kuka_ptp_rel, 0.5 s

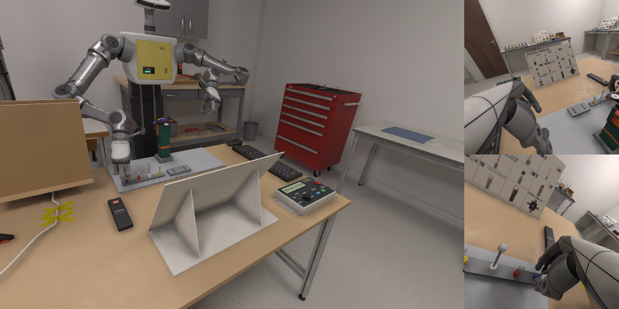R joints 34 45 -50 87 20 -64 70, 710 -349 48, 0 0 -100, 94 -34 0, 15, tips 16 37 133, 25 67 135, 7 68 134, -11 44 70. L joints 54 55 -68 128 32 -64 99, 596 79 245, 0 -41 -91, -100 0 0, 20, tips 15 -25 122, 17 -76 124, 7 -47 80, -11 -43 71. Torso joints 719. Base. Camera 1585 -525 557, -70 58 -42, 60 80 10

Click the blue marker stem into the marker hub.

R: PTP_REL {A1 -0.19, A2 -0.49, A3 -0.11, A4 -0.81, A5 -0.43, A6 0.59, A7 0.02}
R: GRIP(21.2)
R: SET_thumb({thumb_x 0.2, thumb_y 1.3, thumb_z 0.6})
R: SET_index({index_x -0.5, index_y -0.1, index_z 0.0})
R: SET_middle({middle_x 0.0, middle_y -0.2, middle_z 0.0})
R: SET_ring({ring_x 0.0, ring_y 0.8, ring_z 0.0})
L: GRIP(20.5)
